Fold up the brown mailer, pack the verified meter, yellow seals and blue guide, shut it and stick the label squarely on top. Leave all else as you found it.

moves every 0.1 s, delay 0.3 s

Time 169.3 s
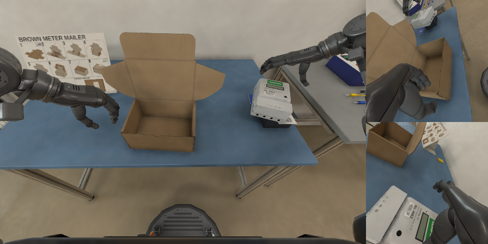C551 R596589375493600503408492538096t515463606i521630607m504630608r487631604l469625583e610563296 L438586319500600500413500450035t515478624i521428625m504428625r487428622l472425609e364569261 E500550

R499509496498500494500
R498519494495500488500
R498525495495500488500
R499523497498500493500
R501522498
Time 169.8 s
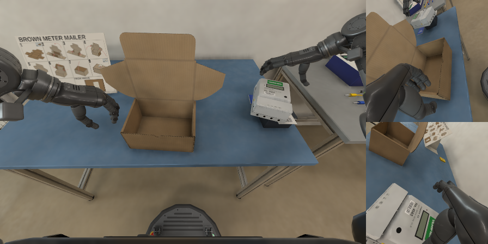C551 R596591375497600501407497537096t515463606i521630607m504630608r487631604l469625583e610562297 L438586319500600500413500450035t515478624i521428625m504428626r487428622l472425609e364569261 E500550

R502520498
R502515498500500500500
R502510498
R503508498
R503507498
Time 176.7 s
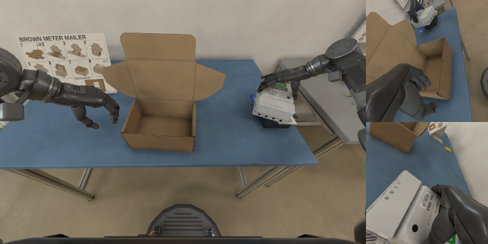C551 R599606374501600500409501542096t506474616i523619617m503618624r485617617l461625584e613570292 L438586319500600500413500450035t515478624i521428625m504428625r487428622l472425609e364569261 E500550

Rt498531510i502494503m499482503r495482504
Rt496531509m501482503r497482504
Rt493530509i503492504m503482504r499483504
Rt492530509r501483504
hold
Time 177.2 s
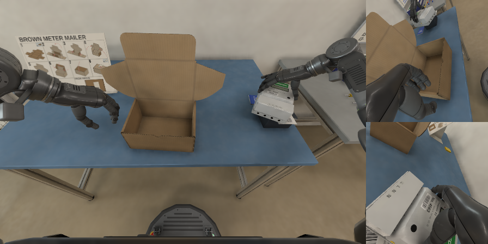C551 R599606374501600500409501541096t510474616i521618618m496614625r476612618l461625584e613569292 L438586319500600500413500450035t515478624i521428625m504428625r487428622l472425609e364569261 E500550

hold
hold
hold
hold
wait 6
Rt487497495i502508494m499515494r497515492
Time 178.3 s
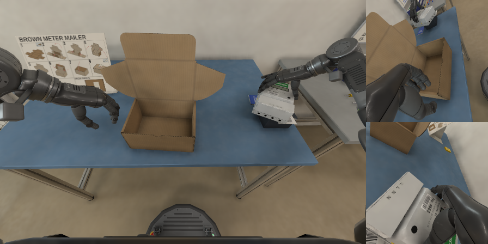C551 R599606374501600500409501542096t508474616i522617619m496614626r476612618l461625584e613569292 L438586319500600500413500450035t515478624i521428625m504428626r487428622l472425609e364569261 E500550

Rt486499496i503506496m499517493r495515492
Ri503506496m500517493r494515492
Rt494500497i502509493m499515491r496514490
Rt498501499i500509493m499509495r498510493
Rt500501500i500510492r500505496
Rt505501503
Rt507502504r500499501
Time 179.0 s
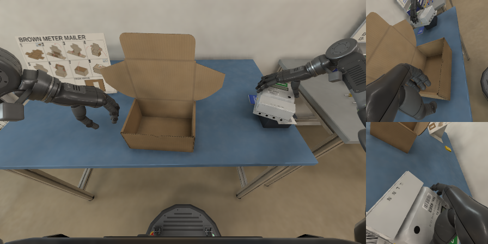C551 R599607373501600500409501542096t494472611i525625613m496632618r471629609l461625584e613570292 L438586319500600500413500450035t515478624i521428625m504428626r487428622l472425609e364569261 E500550

Rt504503503
Rt497504502
Rt496503501
Rt496502500
Rt495502498
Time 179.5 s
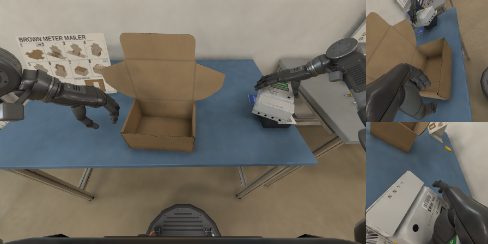C551 R599607373501600500409501542096t498472612i525635605m495638615r471634606l461625584e613569292 L438586319500600500413500450035t515478624i521428625m504428625r487428622l472425609e364569261 E500550

hold
R501500499499501499500t498502500
R503500498499503498500t502500501
R504499497498504497500t504499501
R506498496498505497500t503499501
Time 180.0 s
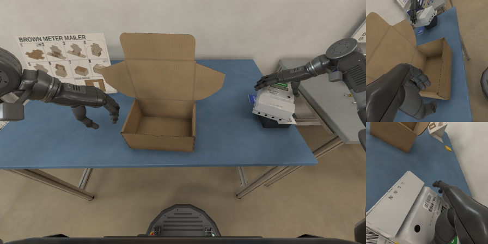C551 R599607373502600500409502542096t492473610i525635605m495638615r471634606l461624584e613570292 L438586319500600500413500450035t515478624i521428625m504428625r487428622l472425609e364569261 E500550

R505497497499504497500m503501500r503500501
R503498498t504499501i499500501m506501500r508501501
Rt505498501i499499502m507501500r510501501
Rm506500500r508501501
Rt503499500i500499501m504500499r505500500
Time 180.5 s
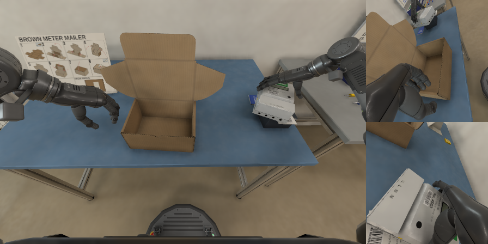C551 R602606372506600497412507548096t495473612i525635605m496639615r473634606l461625584e614569290 L438586319500600500413500450035t515478624i521428625m504428625r487428622l472425609e364569261 E500550

Rt502505503
Rt502514507r502500500
hold
hold
hold
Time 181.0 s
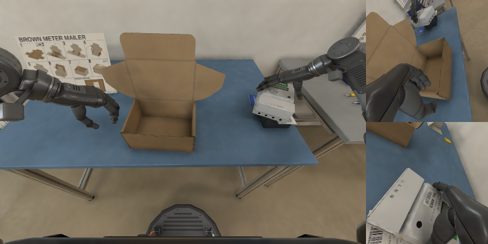C551 R602607372506600497412507548096t501475615i525634607m504639614r483634607l461625584e615569290 L438586319500600500413500450035t515478624i521428625m504428625r487428622l472425609e364569261 E500550

Rt500504501
Rt499505501
Rt497507501
Rt494509501
Rt494507501
Rt496505501
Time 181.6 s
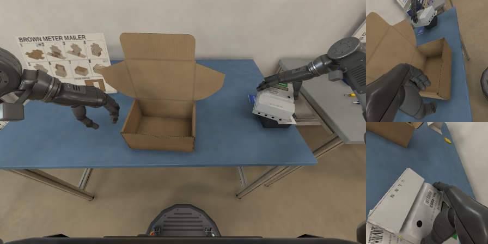C551 R602606372506600497412507548096t502486620i525634607m504639614r484635607l461625584e615569290 L438586319500600500413500450035t515478624i521428625m504428625r487428622l472425609e364569261 E500550

hold
hold
R498499500t515496501i496478514m500473509r503478511l509487513
R497498500t518487496i496482511m500478505r503485508l509493508
R498498500t524479491i497493504m500491499r503490503l508497504
R500500499t516479486i498505493m501505489r503503495l502507492
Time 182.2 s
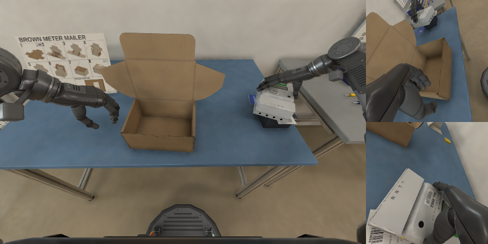C551 R602606372506600497413507548096t496488620i525634607m504639614r484635607l462624584e615569290 L438586319500600500413500450035t515478624i521428625m504428625r487428622l472425609e364569261 E500550

R500499499t511481484i499508490m501508489r501508491l500507492
Rt498493493i500507493m500507492r500507493l499506493
Rt493499498i500503497r499506495l499504496
Rm500503500l499502497
Rt496502500
